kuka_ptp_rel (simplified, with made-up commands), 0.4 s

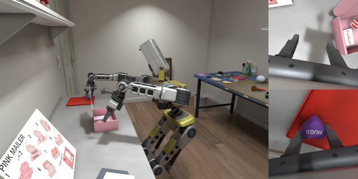R joints 89 62 -80 62 -107 90 -124, 523 -542 833, 14 -22 -97, 84 54 0, 53. L joints 124 54 -108 94 107 -68 7, 535 235 960, 42 -26 -87, -53 -85 0, 66. Torso joints 240. Base. Camera 728 1129 1390, -36 -89 -29, -93 38 -2

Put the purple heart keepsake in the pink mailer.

R: PTP_REL {A1 2.43, A2 -0.49, A3 0.60, A4 -0.63, A5 -0.39, A6 2.79, A7 -0.81}
R: GRIP(47.0)
